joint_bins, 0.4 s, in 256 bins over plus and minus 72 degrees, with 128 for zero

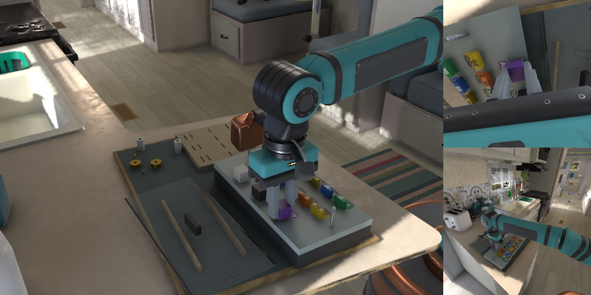R joints 14 15 78 0 87 95, 791 -185 79, 0 0 -100, 95 -33 0, 23. Camera 1342 208 608, -61 -60 -51, -69 73 -3

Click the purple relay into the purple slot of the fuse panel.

128 128 129 128 126 127 1
